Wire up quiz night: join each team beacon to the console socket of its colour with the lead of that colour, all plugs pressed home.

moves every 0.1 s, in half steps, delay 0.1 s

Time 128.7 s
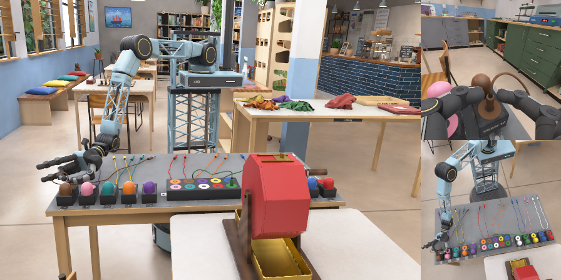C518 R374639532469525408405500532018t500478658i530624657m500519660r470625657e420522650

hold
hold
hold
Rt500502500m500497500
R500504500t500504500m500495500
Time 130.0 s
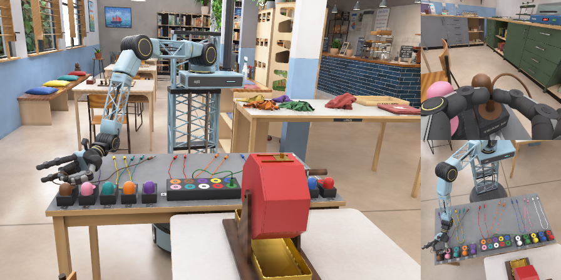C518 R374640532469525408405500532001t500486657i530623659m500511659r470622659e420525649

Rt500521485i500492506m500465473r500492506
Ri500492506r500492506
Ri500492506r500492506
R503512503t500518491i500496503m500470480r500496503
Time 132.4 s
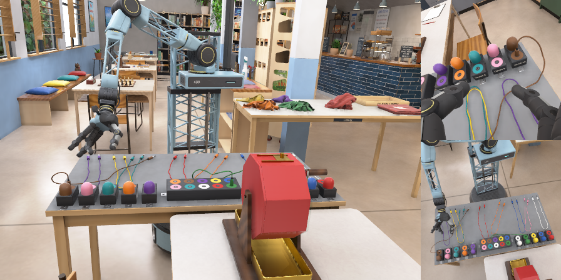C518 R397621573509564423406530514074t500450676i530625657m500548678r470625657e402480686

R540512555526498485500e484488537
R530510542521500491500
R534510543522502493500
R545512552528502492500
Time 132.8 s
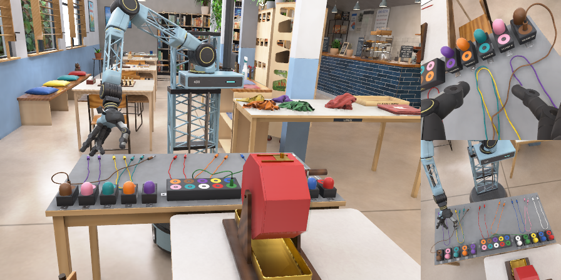C518 R405624585516575436409537519074t500450676i530625657m500548678r470625657e400476693

R549514560532504493500
R550514561534506495500e594440430
R545514558534506497500e594448433
R536510547528504498500
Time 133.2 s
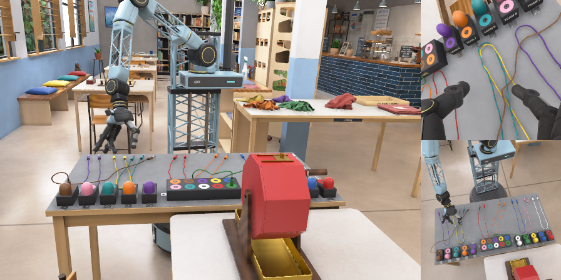C518 R414627595518585450412536529074t500450676i530625657m500548678r470625657e411468685

R530510539524504500500
R531510540526504501500e586474442
R540512548531504500500e591476444
R548512557536504502500e599480440
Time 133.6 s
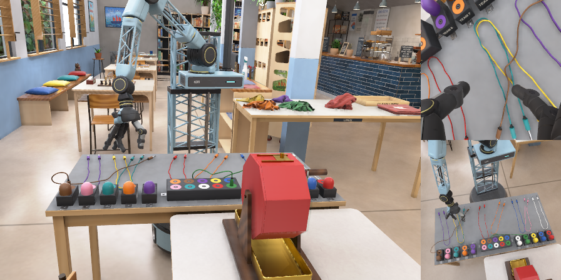C518 R421629604518592465413531538074t500450676i530625657m500548678r470625657e426461674

R550514561537506503500e606486435
R553516564539506504500e607492437
R555518568543504505500e603502438
R553524570543502505500e594514443
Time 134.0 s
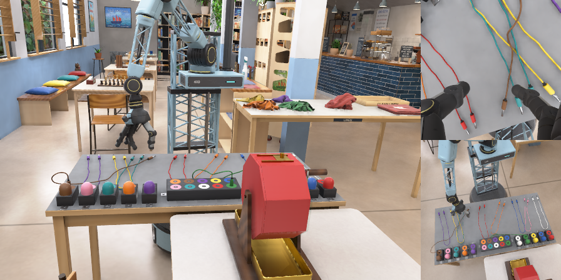C518 R433633619516598491415518549074t500450676i530625657m500548678r470625657e449458660

R548532570540502505500e586526442
R533540560529502504500e559534450
R516542543516502503500
R505532525507500501500
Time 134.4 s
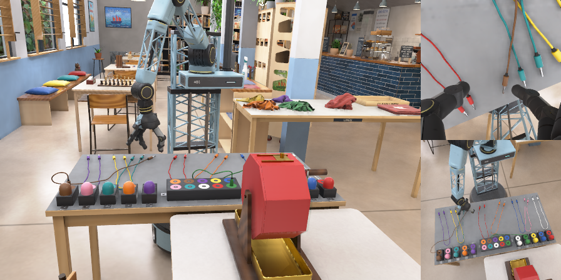C518 R440640631513599511415506553074t500450676i530625657m500548678r470625657e459464651

hold
hold
hold
hold
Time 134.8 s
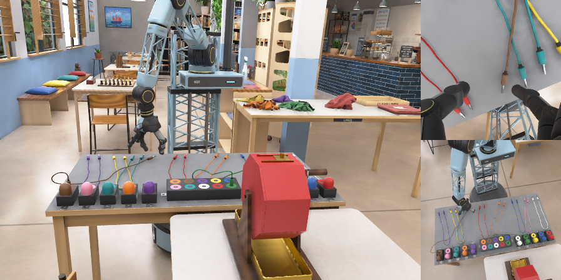C518 R440642632513598512415505553074t500450676i530625657m500548678r470625657e460465650

R499520502
R497538503500502500500
R497546503
R498540499500502500500
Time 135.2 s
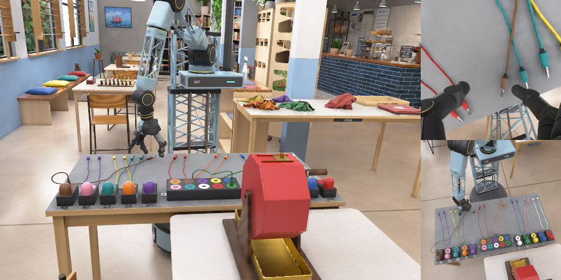C518 R440647632514598512416505554074t500450676i530625657m500548678r470625657e458468649

R505526497
R510516495
R518506489
R526502485
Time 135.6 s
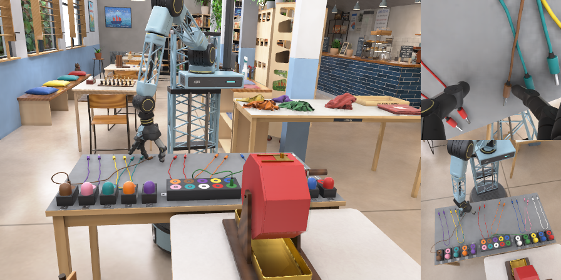C518 R441652631514598512416505554074t500450676i530625657m500548678r470625657e457473646

R531500482
R528500482
R518500489
hold
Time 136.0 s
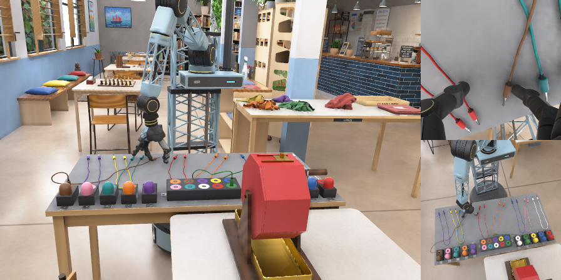C518 R447652628513598512416505554074t500450676i530625657m500548678r470625657e462474644

hold
hold
R492500506500500503500t500503496m500497497
R485504511503500505500t500507491m500493492
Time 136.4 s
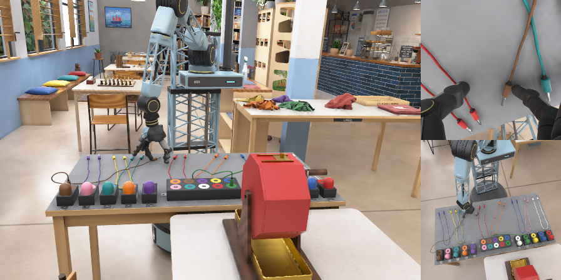C518 R446652628513598512416504554072t500451675i530625657m500547677r470625657e462473644

R483512514505500510500t500510486m500491487
R487520512505500510500t500510485m500490485
R488518511t500510489m500491490
R487514510t500507494m500490495
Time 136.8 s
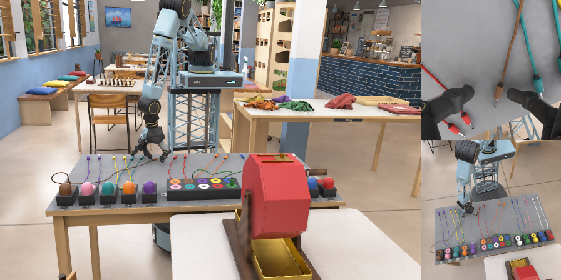C518 R443655631508599515416499554046t500464660i530625657m500533661r470625657e465477641

R487508510m500490499
R489508509t500503500m500495500
R492504506t500503501m500495500
R493504505t500505502m500495500
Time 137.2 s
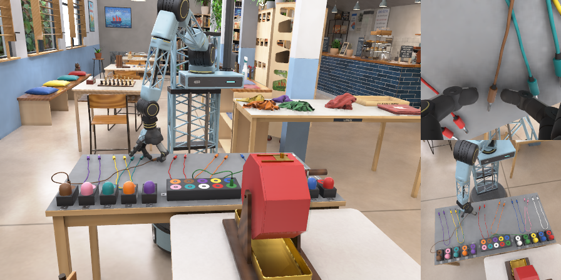C518 R441657633508599515416498554033t500469657i530625657m500525660r470625657e463478641

R495502503t500506501m500496500
hold
Rt500504500
Rt500499500m500499500
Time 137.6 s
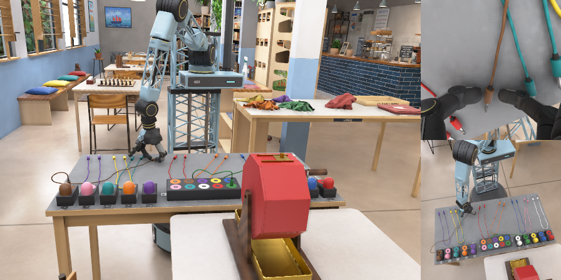C518 R440657633508599515416499554023t500475658i530625657m500521660r470625657e462478641

Rt500502498i500498502m500492497r500498501
Rt500501500i500499500m500500499r500500499
Rt500502500m500502500r500501499
R498502499500504500500t500502501i500501499m500499502
R498506499500510500500t500505500m500496501
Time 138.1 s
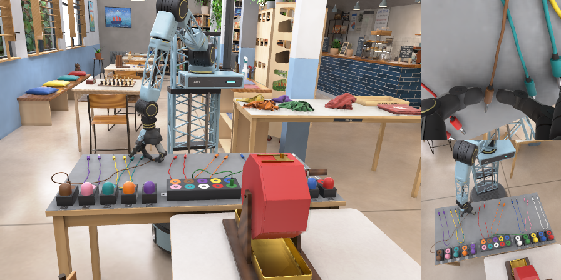C518 R440657633508599515416498554021t500476658i530621661m500520659r470625657e462478641

R498508499500516500500t500505500
R498506499500516500500t500505500m500495500
R500506500500512500500m500495500
Rt500503500m500495500
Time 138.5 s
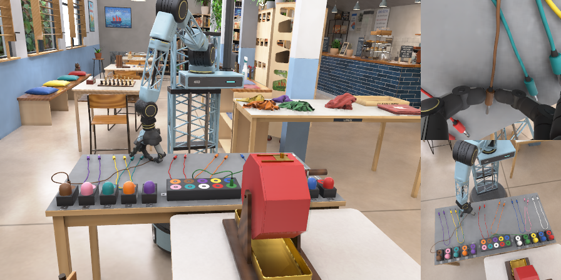C518 R440658633509599514422498562010t500481657i530623658m500515660r470625657e462479641

R500506500501502498500t500499500i500501499m500499499r500499501
R500506500501502498500t500501499i500498501m500496498r500494505
Rt500502498i500494505m500494496r500493506
Rt500502499i500490508m500494497r500492506
